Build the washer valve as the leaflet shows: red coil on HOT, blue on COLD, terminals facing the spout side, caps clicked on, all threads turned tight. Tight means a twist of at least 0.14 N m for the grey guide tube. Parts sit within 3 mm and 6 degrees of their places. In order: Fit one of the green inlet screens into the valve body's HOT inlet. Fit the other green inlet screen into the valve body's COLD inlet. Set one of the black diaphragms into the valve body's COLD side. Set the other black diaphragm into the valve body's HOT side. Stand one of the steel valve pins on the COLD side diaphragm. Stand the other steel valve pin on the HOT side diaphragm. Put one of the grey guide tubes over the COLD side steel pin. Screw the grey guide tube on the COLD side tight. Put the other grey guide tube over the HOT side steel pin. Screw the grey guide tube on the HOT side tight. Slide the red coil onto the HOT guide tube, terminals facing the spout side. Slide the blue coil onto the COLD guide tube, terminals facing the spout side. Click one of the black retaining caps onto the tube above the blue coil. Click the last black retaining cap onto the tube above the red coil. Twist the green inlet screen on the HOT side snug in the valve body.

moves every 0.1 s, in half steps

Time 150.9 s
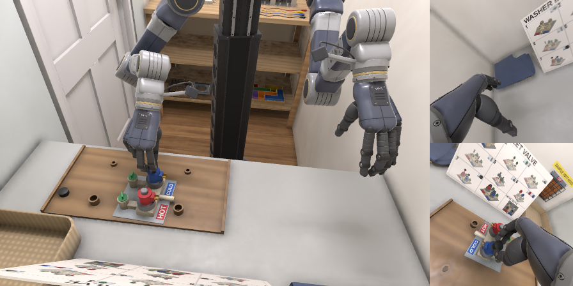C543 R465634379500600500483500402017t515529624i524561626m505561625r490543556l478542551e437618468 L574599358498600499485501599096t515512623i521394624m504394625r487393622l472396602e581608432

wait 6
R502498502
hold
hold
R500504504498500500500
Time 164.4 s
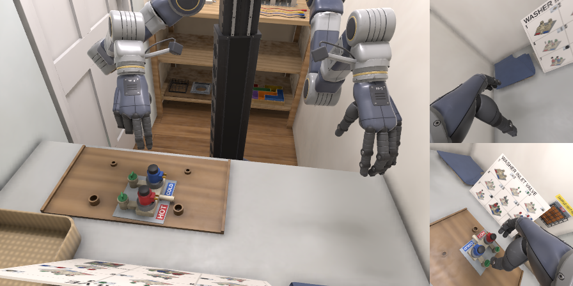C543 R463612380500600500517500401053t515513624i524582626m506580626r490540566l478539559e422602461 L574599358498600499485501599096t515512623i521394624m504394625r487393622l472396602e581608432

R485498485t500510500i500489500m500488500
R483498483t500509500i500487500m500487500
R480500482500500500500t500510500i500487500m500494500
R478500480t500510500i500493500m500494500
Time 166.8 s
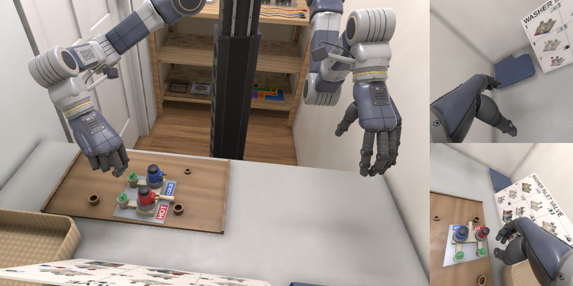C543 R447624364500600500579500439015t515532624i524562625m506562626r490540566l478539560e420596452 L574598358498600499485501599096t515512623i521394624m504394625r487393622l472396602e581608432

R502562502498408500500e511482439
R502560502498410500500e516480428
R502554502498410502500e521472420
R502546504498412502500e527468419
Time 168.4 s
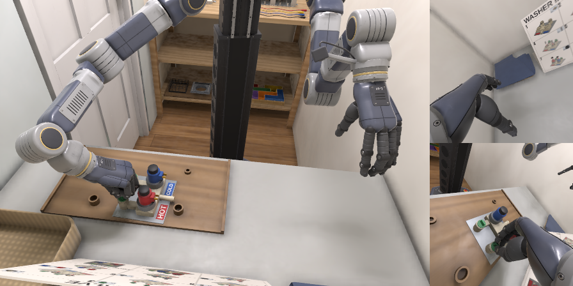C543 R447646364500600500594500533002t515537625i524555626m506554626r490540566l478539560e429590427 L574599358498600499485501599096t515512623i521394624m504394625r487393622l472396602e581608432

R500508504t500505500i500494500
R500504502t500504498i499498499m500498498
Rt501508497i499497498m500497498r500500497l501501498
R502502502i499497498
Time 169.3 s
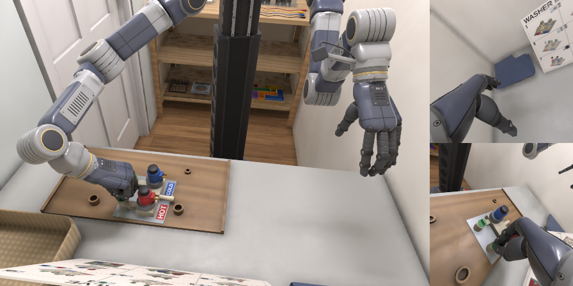C543 R447647364500600500595500533000t515537625i524551626m506553625r490540561l479540556e429590427 L574599358498600499485501599096t515512623i521394624m504394625r487393622l472396602e581608432

R502500502500522500500i500501499r500501498l500501498
R502500502500522500500
R500500502500522500500
R500500504500522500500i500501499r499501499l500501499e490506519
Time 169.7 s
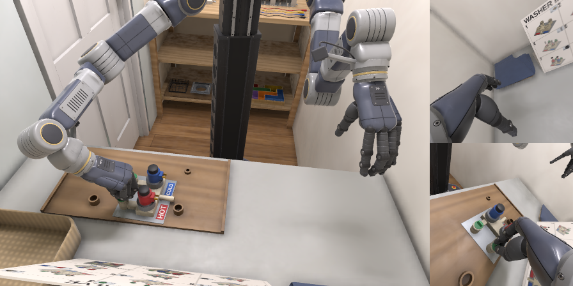C543 R447647364500600500598500517000t514538625i523551626m507554626r490541559l478540554e428593432 L574599358498600499485501599096t515512623i521394624m504394625r487393622l472396602e581608432

R502500504500522500500
R502500502500522500500
R502500502500522500500
R500500502500522500500t503507497i500502499m499496498
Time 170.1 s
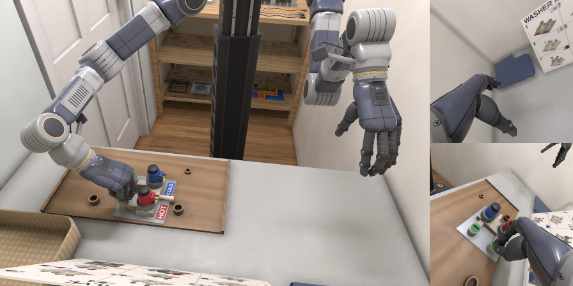C543 R447647364500600500600500499000t514538625i523551626m507554626r490541558l478541553e426595436 L574599358498600499485501599096t515512623i521394624m504394625r487393622l472396602e581608432

R500500502500524500500
R502500502500522500500
R502498504500512500500
R502498504500504500500t501506499i500498499m500497499
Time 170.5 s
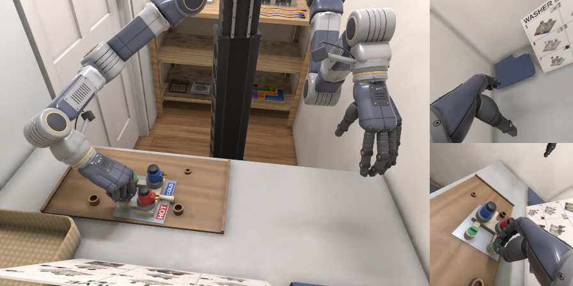C543 R447648364500600500599500485000t516539624i523553625m506553625r490541558l478541553e425597440 L574599358498600499485501599096t515512623i521394624m504394625r487393622l472396602e581608432

hold
hold
R502498504500506500500
R502498504500514500500
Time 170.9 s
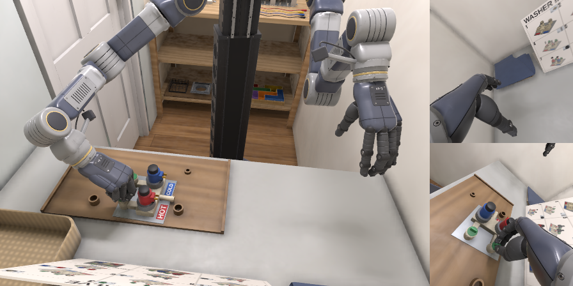C543 R447647364500600500599500484000t515539624i524553625m506554626r490541558l478541553e425598441 L574599358498600499485501599096t515512623i521394624m504394625r487393622l472396602e581608432

R502500502500518500500
R502500502500516500500
R502498504500516500500
R502498504500518500500t501506498
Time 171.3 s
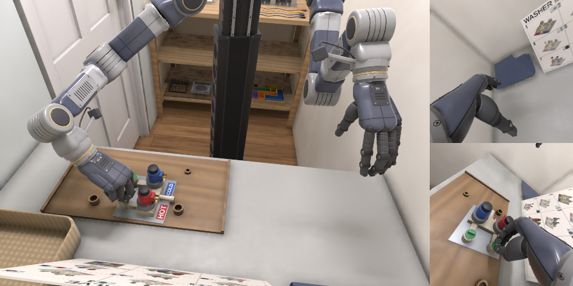C543 R447647364500600500596501471000t515539624i524553625m506554626r490541558l478541553e425600444 L574599358498600499485501599096t515512623i521394624m504394625r487393622l472396602e581608432

R502500502500518500500e497506514
R502500502500516500500
hold
R502498504
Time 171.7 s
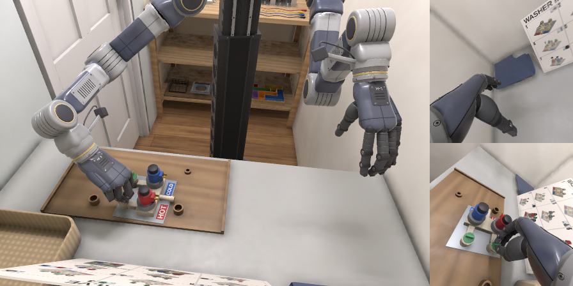C543 R447647364500600500592501461000t515539624i524553625m506553626r490541558l478541553e425601447 L574599358498600499485501599096t515512623i521394624m504394625r487393622l472396602e581608432

hold
hold
Rt501504499i500499500
Rt500501500i500499500m500499500
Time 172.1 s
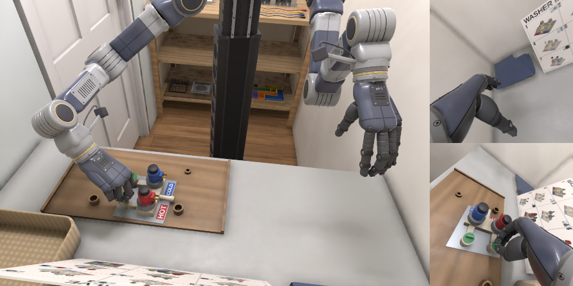C543 R447647364500600500592501461000t515539624i524553625m506553625r490541558l478541553e425601447 L574599358498600499485501599096t515512623i521394624m504394625r487393622l472396602e581608432

Rt500499500i500501500m500501500
R502496504t500498500i500503500m500502500
R502484504t500497500i500504500m500504500
R502466504t500496500i500505500m500505500
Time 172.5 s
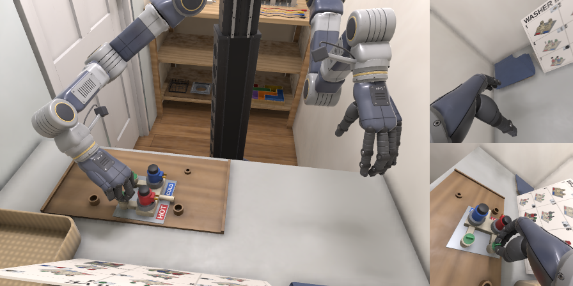C543 R447647364500600501592501461002t514537624i524554625m506555625r490541558l478541553e425601447 L574599358498600499485501599096t515512623i521394624m504394625r487393622l472396602e581608432

R505444514498510500500t500488500i500512500m500513500r500500502l501499502
R512426527500520500500t501481500i500520501m500520500r500500504l500499504e485492533
R518414545500530500500t501476500i500525501m500519500l500500503e484496546
R523410554500536500500t500474500i500527500m500522500r500500503l500500502e487500553
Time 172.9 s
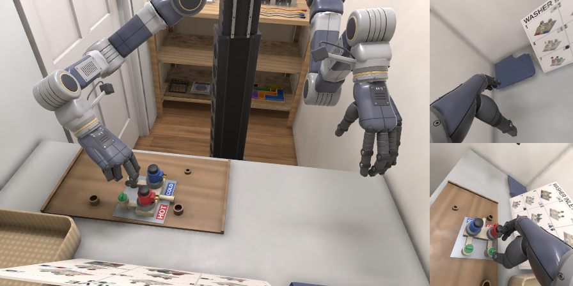C543 R449632369499600500586501449042t515518625i524575626m506575626r490541562l478541556e422600454 L574598358498600499485501599096t515512623i521394624m504394625r487393622l472396602e581608432

R527412560500538498500t500481500m500519500r500500502l500500502e488500551
R527418558500536498500r500500502
R522436546502528500500i500503500r500500502
R515456533502518500500l501499501
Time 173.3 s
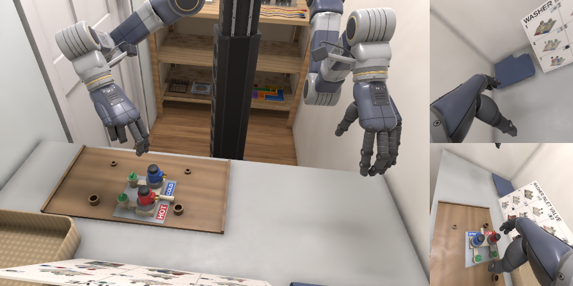C543 R454616380500600499571500430078t515500625i524593625m506593626r490541564l478541558e420600464 L574599358498600499485501599096t515512623i521394624m504394625r487393622l472396602e581608432

R510476517502510500500
R505490508r500499501
hold
hold
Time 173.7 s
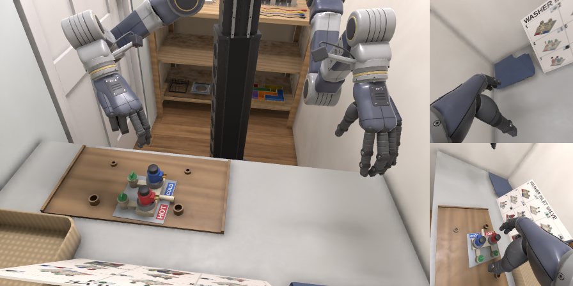C543 R455612383500600500567501425080t515499625i524594625m506594626r490540566l479540559e419599464 L574599358498600499485501599096t515512623i521394624m504394625r487393622l472396602e581608432

hold
R500500500498498500500t500507500i500492500m500492500
R500502498498494500500t500511500i500488500m500488500
R497504492500490500500t500511500i500489500m500488500
R495506488500486500500t500510500i500488500m500488500
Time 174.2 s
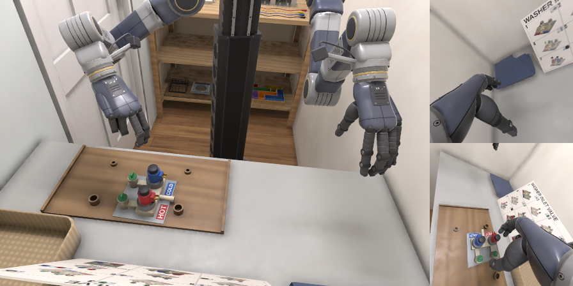C543 R455612382500600500570500428059t515509625i524583625m506583626r490540566l479540559e419599463 L574598358498600498485501599096t515512623i521394624m504394625r487393622l472396602e581608432

R495510484500480500500t500510500i500488500m500488500
R492512481500478500500t500510500i500488500m500487500
R492512479500474500500t500510500i500487500m500487500
R490514477500472500500t500510500i500494500m500494500
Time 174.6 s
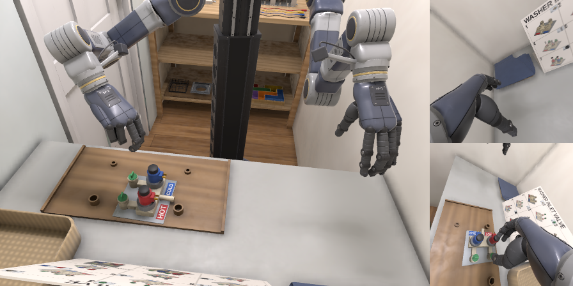C543 R453615377500600500581500441032t515520625i524568626m506567626r490540566l479540559e419597458 L574599358498600499485501599096t515512623i521394624m504394625r487393622l472396602e581608432

R490516477498470500500t500511500i500494500m500495500e497480464
R490514477498468500500t500503499i499497499m500496499
R490514477500466500500t500503500i500497500m500498500
R490514477500466500500t500502499m500499499
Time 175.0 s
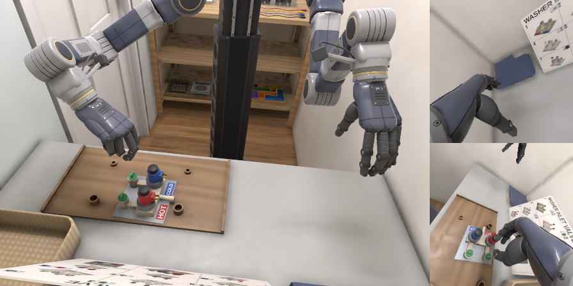C543 R450619372500600500593500462019t515528624i524562625m506562625r490540566l479540559e419593450 L574599358498600498485501599096t515512623i521394624m504394625r487393622l472396602e581608432

R492514477498468500500t500507499i500497500m500498499r500500498l500500498
R492512481498468500500t500501500i500499500m501500500r501500500l500499500
R493510485500468502500t500500501i500501500r500500501
R495508486500470502500
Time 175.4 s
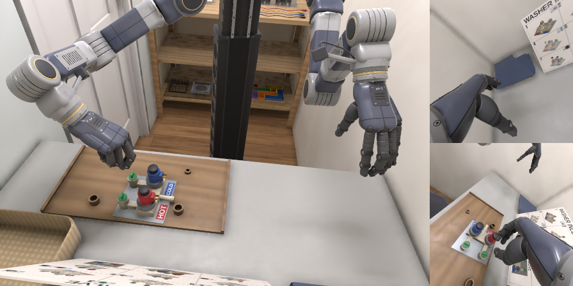C543 R448622367500600500599500486015t515531624i524561625m507561625r490540566l478539559e420589440 L574599358498600498485501599096t515512623i521394624m504394625r487393622l472396602e581608432

R497506490500474500500m500501500
R498504496500476500500
R500510500498480502500
R502520502498484500500
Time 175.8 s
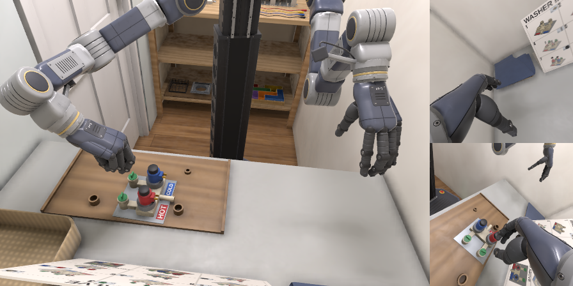C543 R447624365500600500600500504016t515531625i524562626m507562625r490540566l478539559e422587434 L574599358498600499485501599096t515512623i521394624m504394625r487393622l472396602e581608432

R502532504500488500500e505500492
R502540504
R500544502500498500500
R502546502
